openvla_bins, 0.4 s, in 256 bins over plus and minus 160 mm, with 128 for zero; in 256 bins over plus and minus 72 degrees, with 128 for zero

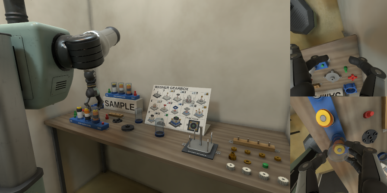R -350 81 1171, 6 97 24, 76 -20 62, 48, tips 0 -34 145, 23 25 146, 0 32 147, -23 21 145. L -736 45 1265, 3 98 22, -61 -16 78, 48, tips 0 34 129, 23 -101 131, 0 -32 131, -23 -100 131. Base. Camera 1291, -3 -97 -22

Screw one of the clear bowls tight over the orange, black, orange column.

127 129 128 130 180 140 66 128 128 128 128 128 128 128 128 128 128 128 128 128 128 128 128 128 128 98 128 128 128 128 128 128 128 128 128 128 128 128 128 128 128
